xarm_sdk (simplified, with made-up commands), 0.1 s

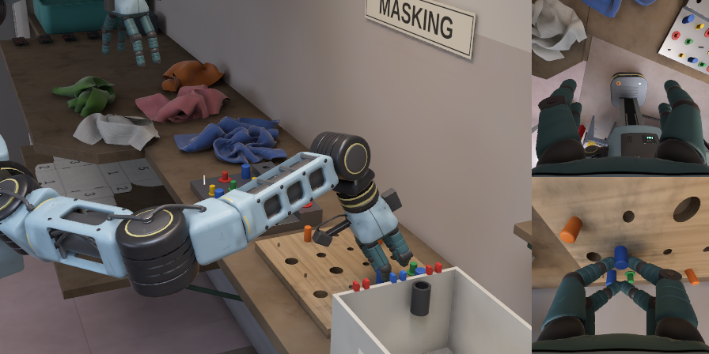R 514 -582 52, 39 -18 -90, 42 91 0, 12, tips 19 -13 130, 19 15 131, -19 5 127, -19 -5 127. L 486 103 271, 0 0 -100, 0 -100 0, 112, tips 19 66 131, 19 -66 131, -19 -66 131, -19 66 131. Base. Camera -342 -1242 667, 61 68 -40, 75 -67 0
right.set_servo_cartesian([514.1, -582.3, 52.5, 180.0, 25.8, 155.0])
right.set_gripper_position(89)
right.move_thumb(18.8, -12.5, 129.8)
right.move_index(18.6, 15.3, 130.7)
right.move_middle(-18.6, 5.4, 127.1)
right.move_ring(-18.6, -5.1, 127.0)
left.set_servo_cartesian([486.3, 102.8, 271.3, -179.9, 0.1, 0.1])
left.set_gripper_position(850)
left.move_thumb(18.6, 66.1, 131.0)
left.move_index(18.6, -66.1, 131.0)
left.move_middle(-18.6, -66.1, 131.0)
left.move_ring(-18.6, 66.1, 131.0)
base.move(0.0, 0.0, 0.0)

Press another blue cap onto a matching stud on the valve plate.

right.set_servo_cartesian([514.1, -582.2, 53.3, 179.9, 25.8, 155.0])
right.set_gripper_position(5)
right.move_thumb(18.8, 3.4, 122.7)
right.move_index(18.6, -11.7, 116.7)
right.move_middle(-18.6, -10.6, 118.0)
right.move_ring(-18.6, 9.9, 118.0)
left.set_servo_cartesian([486.3, 102.9, 271.4, -179.9, 0.1, 0.1])
base.move(0.0, 0.2, 0.0)
